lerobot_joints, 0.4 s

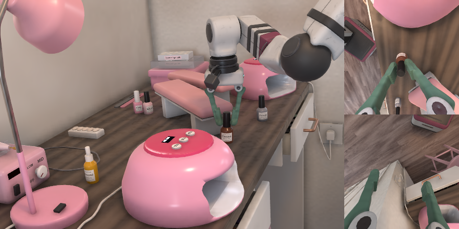R joints 50 4 45 9 -93 11, 562 -212 111, 0 0 -100, 0 100 0, 100. L joints 7 37 98 38 -103 -24, 373 432 96, 0 1 -100, 51 86 1, 16. Torso joints 820. Camera -502 852 440, 90 -29 -31, -34 -94 -10
{"right_j1.pos": 50.4, "right_j2.pos": 4.2, "right_j3.pos": 44.9, "right_j4.pos": 8.7, "right_j5.pos": -93.1, "right_j6.pos": 10.5, "right_grip.pos": 100, "left_j1.pos": 6.7, "left_j2.pos": 37.4, "left_j3.pos": 98.0, "left_j4.pos": 38.0, "left_j5.pos": -102.7, "left_j6.pos": -23.6, "left_grip.pos": 16, "t1.pos": 820.3}

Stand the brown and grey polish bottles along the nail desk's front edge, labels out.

{"right_j1.pos": 50.4, "right_j2.pos": 4.2, "right_j3.pos": 44.9, "right_j4.pos": 8.7, "right_j5.pos": -93.1, "right_j6.pos": 10.5, "right_grip.pos": 100, "left_j1.pos": 4.0, "left_j2.pos": 34.8, "left_j3.pos": 103.1, "left_j4.pos": 36.0, "left_j5.pos": -104.6, "left_j6.pos": 21.2, "left_grip.pos": 9, "t1.pos": 820.3}
